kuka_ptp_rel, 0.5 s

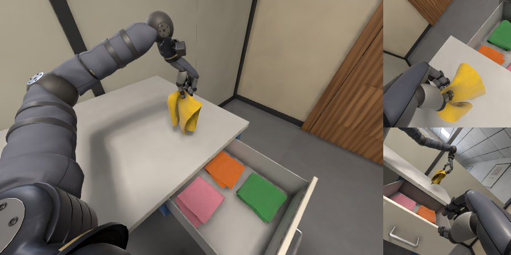R joints -6 111 -33 110 20 61 47, 371 -312 883, 19 61 -77, 23 73 64, 20, tips 15 29 125, 21 64 126, 4 64 125, -12 65 122, -28 67 109. L joints 97 60 -75 93 94 -87 3, 540 314 999, -20 12 -97, -83 50 24, 0, tips 17 -45 122, 21 -61 125, 4 -60 125, -13 -55 122, -28 -57 109. Torso joints 573. Base. Head 30 42. Camera 123 42 1291, 64 37 -67, 50 -87 0

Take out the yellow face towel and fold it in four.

R: PTP_REL {A1 -0.08, A2 -0.09, A3 0.17, A4 -0.07, A5 -0.05, A6 -0.02, A7 0.10}
R: GRIP(19.9)
L: PTP_REL {A1 0.04, A2 0.12, A3 0.06, A4 0.07, A5 0.03, A6 -0.10, A7 -0.05}
L: GRIP(0.0)
SET_base({forward 0.0, left 0.0, turn_left 8.45})
